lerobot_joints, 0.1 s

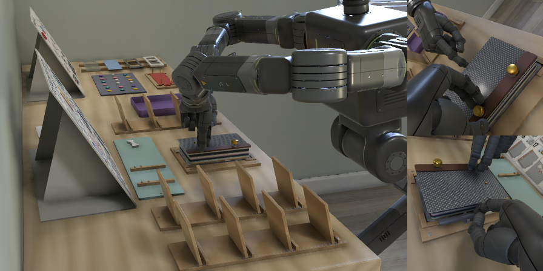R joints 89 67 -91 128 -93 42 -161, 380 -130 17, -21 24 -95, 69 72 3, 0, tips 32 78 94, 29 110 121, 5 40 64, -10 37 59, -22 38 55. L joints 106 32 -102 95 126 -59 -59, 452 35 50, 0 1 -100, 33 94 1, 21, tips 15 -29 124, 24 -65 126, 6 -65 126, -10 -40 63, -22 -40 56. Torso joints 192. Base. Camera 825 1295 531, -27 -90 -33, -96 29 0
{"right_j1.pos": 88.6, "right_j2.pos": 66.7, "right_j3.pos": -91.4, "right_j4.pos": 128.0, "right_j5.pos": -93.4, "right_j6.pos": 42.3, "right_j7.pos": -161.4, "right_grip.pos": 0, "right_thumb_x.pos": 32.5, "right_thumb_y.pos": 78.3, "right_thumb_z.pos": 94.2, "right_index_x.pos": 28.6, "right_index_y.pos": 109.7, "right_index_z.pos": 121.2, "right_middle_x.pos": 5.4, "right_middle_y.pos": 40.4, "right_middle_z.pos": 64.2, "right_ring_x.pos": -10.1, "right_ring_y.pos": 37.5, "right_ring_z.pos": 58.7, "right_little_x.pos": -22.2, "right_little_y.pos": 37.6, "right_little_z.pos": 54.6, "left_j1.pos": 106.0, "left_j2.pos": 32.1, "left_j3.pos": -101.7, "left_j4.pos": 94.7, "left_j5.pos": 126.4, "left_j6.pos": -59.4, "left_j7.pos": -58.6, "left_grip.pos": 22, "left_thumb_x.pos": 14.6, "left_thumb_y.pos": -28.9, "left_thumb_z.pos": 124.3, "left_index_x.pos": 23.7, "left_index_y.pos": -64.6, "left_index_z.pos": 125.5, "left_middle_x.pos": 6.3, "left_middle_y.pos": -64.8, "left_middle_z.pos": 125.8, "left_ring_x.pos": -10.1, "left_ring_y.pos": -40.2, "left_ring_z.pos": 63.0, "left_little_x.pos": -22.0, "left_little_y.pos": -40.0, "left_little_z.pos": 55.5, "t1.pos": 191.5, "forward.pos": 0.0, "left.pos": 0.0, "turn_left.pos": 0.0}

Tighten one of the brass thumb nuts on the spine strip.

{"right_j1.pos": 88.8, "right_j2.pos": 66.4, "right_j3.pos": -91.6, "right_j4.pos": 127.8, "right_j5.pos": -93.5, "right_j6.pos": 43.3, "right_j7.pos": -160.9, "right_grip.pos": 0, "right_thumb_x.pos": 32.5, "right_thumb_y.pos": 78.2, "right_thumb_z.pos": 94.2, "right_index_x.pos": 25.8, "right_index_y.pos": 103.1, "right_index_z.pos": 123.7, "right_middle_x.pos": 5.4, "right_middle_y.pos": 40.4, "right_middle_z.pos": 63.8, "right_ring_x.pos": -9.9, "right_ring_y.pos": 37.3, "right_ring_z.pos": 59.3, "right_little_x.pos": -21.8, "right_little_y.pos": 37.7, "right_little_z.pos": 55.0, "left_j1.pos": 114.3, "left_j2.pos": 35.8, "left_j3.pos": -111.7, "left_j4.pos": 105.8, "left_j5.pos": 116.1, "left_j6.pos": -40.6, "left_j7.pos": -28.3, "left_grip.pos": 22, "left_thumb_x.pos": 14.7, "left_thumb_y.pos": -29.0, "left_thumb_z.pos": 124.3, "left_index_x.pos": 23.7, "left_index_y.pos": -64.7, "left_index_z.pos": 125.5, "left_middle_x.pos": 6.3, "left_middle_y.pos": -64.8, "left_middle_z.pos": 125.7, "left_ring_x.pos": -10.1, "left_ring_y.pos": -40.5, "left_ring_z.pos": 64.4, "left_little_x.pos": -22.0, "left_little_y.pos": -40.5, "left_little_z.pos": 56.9, "t1.pos": 190.8, "forward.pos": -0.1, "left.pos": -0.1, "turn_left.pos": 0.0}
